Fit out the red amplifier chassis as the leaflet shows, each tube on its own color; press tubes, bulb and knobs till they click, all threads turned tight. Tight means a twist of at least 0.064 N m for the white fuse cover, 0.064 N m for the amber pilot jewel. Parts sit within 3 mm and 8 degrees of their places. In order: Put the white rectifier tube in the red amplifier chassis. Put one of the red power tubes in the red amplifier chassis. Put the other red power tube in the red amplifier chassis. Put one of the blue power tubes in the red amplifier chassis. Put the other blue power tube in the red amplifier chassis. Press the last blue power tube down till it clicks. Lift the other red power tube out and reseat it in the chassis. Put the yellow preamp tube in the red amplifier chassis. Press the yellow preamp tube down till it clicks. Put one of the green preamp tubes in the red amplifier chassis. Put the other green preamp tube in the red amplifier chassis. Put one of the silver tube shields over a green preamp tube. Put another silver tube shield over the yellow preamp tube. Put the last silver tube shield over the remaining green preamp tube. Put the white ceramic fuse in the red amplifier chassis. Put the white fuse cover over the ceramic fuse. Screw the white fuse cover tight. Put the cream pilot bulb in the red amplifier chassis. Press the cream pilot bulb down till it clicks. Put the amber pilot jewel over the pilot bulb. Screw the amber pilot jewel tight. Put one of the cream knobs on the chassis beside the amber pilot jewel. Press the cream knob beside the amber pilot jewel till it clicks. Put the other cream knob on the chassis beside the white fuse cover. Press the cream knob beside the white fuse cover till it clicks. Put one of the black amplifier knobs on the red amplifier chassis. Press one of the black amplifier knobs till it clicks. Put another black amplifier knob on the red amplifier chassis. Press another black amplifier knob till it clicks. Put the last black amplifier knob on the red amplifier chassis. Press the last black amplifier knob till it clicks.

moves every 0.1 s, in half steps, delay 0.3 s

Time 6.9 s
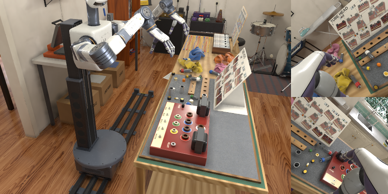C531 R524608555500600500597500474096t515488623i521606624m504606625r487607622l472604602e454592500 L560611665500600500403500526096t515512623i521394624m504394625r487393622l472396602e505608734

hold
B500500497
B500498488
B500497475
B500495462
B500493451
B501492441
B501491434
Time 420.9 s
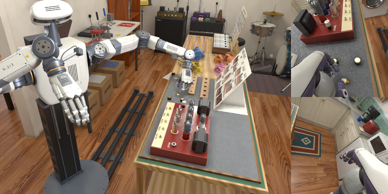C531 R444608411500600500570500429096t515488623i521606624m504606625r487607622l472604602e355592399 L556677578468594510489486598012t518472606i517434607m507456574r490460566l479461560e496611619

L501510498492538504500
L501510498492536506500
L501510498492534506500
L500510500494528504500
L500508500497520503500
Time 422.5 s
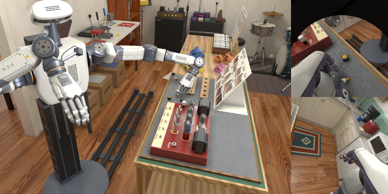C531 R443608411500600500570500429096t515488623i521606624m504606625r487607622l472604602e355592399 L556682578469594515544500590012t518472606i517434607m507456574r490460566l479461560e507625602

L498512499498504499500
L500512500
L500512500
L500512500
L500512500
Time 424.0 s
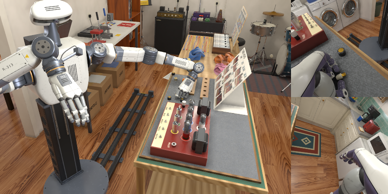C531 R443608411500600500570500429096t515488623i521606624m504606625r487607622l472604602e355592399 L556690578471594516547500588012t518472606i518434607m507456574r490460566l479461560e508629600

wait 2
Lt500495500i500505500
hold
Li501505500
Li501505500
Li501505500
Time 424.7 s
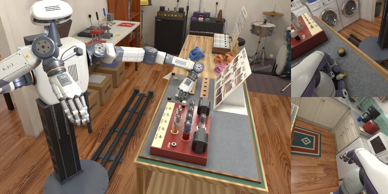C531 R443608411500600500570500429096t515488623i521606624m504606625r487607622l472604602e355592399 L556690578470594516547500588011t517472607i517435608m507456574r490460566l479461560e508628600

Lt500498500i500505500
Lt500497500i500505500
Lt500500499i500501499
Lt500497498i500502498m500500498r500500498l500499498
L500504500m500500497r500500497l501500497
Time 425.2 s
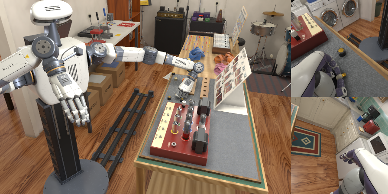C531 R443608411500600500570500429096t515488623i521606624m504606625r487607622l472604602e355592399 L556690578470594516547500588003t518468607i519443608m507456574r490460566l479461560e508628600

Lm500500497r500500497l501499497
Lt500499500m500500497r500500497l501499497
Lm500500497
L500504500r500499498
Lt500498499i501503499m500500498l500500499
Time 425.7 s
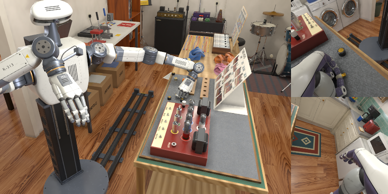C531 R443608411500600500570500429096t515488623i521606624m504606625r487607622l472604602e355592399 L556690578470594516547500588002t518466606i519443607m507456571r490460563l479461557e508629600

L500502500r500499498
Li501504499m500500498l500499499
Lt500498499m500500498r500499498l500499498
Lm500500498r500499498
Li500504498
